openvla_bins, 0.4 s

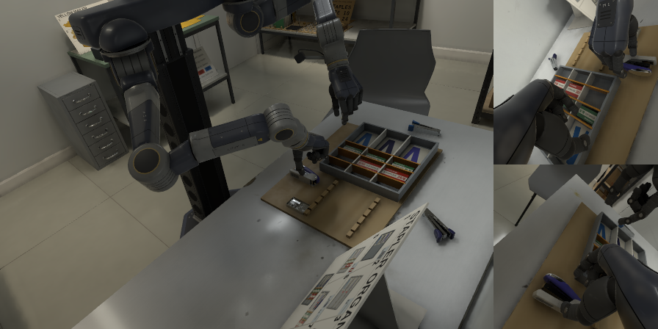R 174 2 936, 16 78 61, 68 -53 50, 28, tips 14 17 124, 15 76 125, 6 44 74, -10 40 66, -22 39 59. L 276 -141 973, 16 78 61, -19 -58 79, 22, tips 15 -21 124, 15 -73 125, 6 -44 74, -10 -40 66, -21 -39 60. Base. Camera 1397, -16 -78 -61

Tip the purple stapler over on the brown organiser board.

125 134 128 128 130 128 76 129 127 128 128 128 128 128 128 128 128 128 128 128 128 128 128 128 128 128 128 128 52 128 129 128 128 128 128 128 128 128 128 128 129 128 128 129 128 128 128
